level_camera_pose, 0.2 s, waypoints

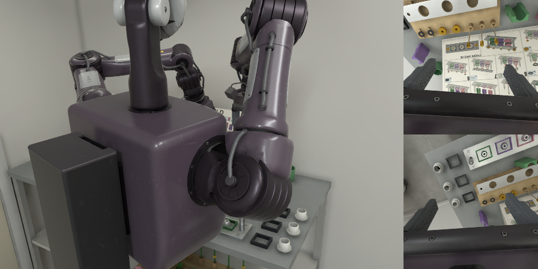R 138 398 994, 0 100 0, -70 0 71, 110. L 3 455 1213, 25 93 25, -70 0 71, 110. Base. Camera 729, -1 37 93, 100 3 0
R534599499500600500430500571110 L501614553525593525430500571110 B500500500

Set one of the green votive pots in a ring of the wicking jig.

B530447507
